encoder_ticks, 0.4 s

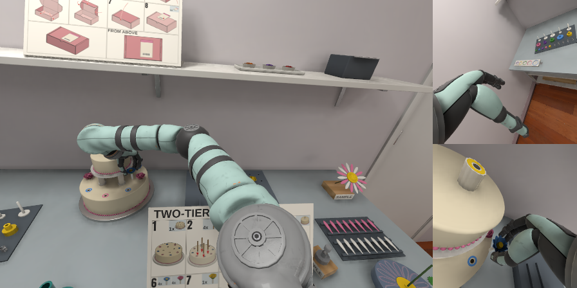R joints 77 64 -74 69 102 -122 156, 563 -469 177, 0 0 -100, -8 -100 0, 30, tips 13 17 104, 20 60 105, 5 60 105. L joints 15 131 17 98 147 -86 48, 408 365 506, 0 0 -100, -100 0 0, 81, tips 13 10 103, 18 -89 104, 3 -90 105. Torso joints 280. Base. Head -66 27. Camera 78 -83 615, 32 -81 -48, -91 -41 8
2927,2780,1208,2827,3208,665,3827,30,13,17,104,20,60,105,5,60,105,2222,3535,2243,3164,3718,1075,2590,81,13,10,103,18,-89,104,3,-90,105,280,0,0,2048,1299,2353

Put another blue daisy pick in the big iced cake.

2920,2744,1203,2815,3199,675,3842,26,13,20,104,20,59,105,5,59,105,2224,3534,2243,3165,3718,1074,2590,81,13,10,103,18,-89,104,3,-90,105,280,0,0,2048,1300,2353
